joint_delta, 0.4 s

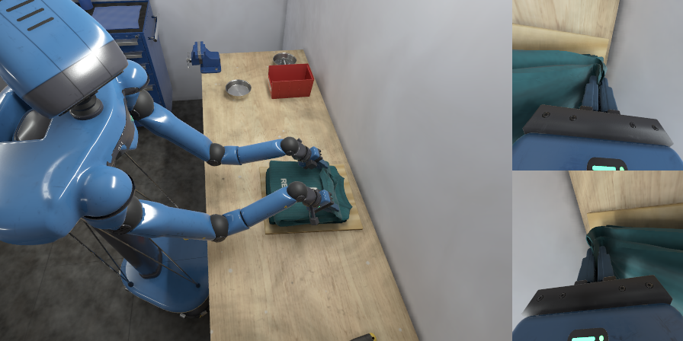R joints -12 36 78 -13 -66 -75, 787 -117 972, 76 -5 -64, -64 4 -77, 9. L joints -11 38 74 -6 -62 -83, 803 96 972, 77 -6 -64, 64 -4 77, 7. Torso joints 627. Base. Camera 376 -617 1991, 10 58 -81, 99 -13 3

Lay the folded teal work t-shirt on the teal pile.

R501503492500505500515 L501503492501505500515 B500500500
